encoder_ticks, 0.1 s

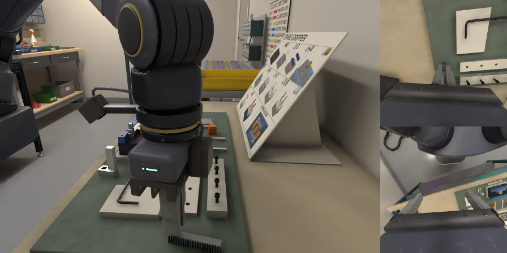R joints -48 -4 -9 113 -16 84 43, 273 -122 320, 0 0 -100, 0 100 0, 110. L joints -17 68 2 60 -24 62 34, 595 19 45, 0 0 -100, -5 100 0, 7. Torso joints 535. Base. Camera 693 -208 266, -29 89 -36, 95 31 -1
1501,2004,1949,3336,1866,3003,2538,110,1856,2817,2072,2726,1774,2749,2431,7,535,0,0,2048

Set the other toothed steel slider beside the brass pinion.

1501,2004,1949,3336,1866,3003,2538,110,1855,2813,2072,2726,1774,2752,2430,0,535,0,0,2048
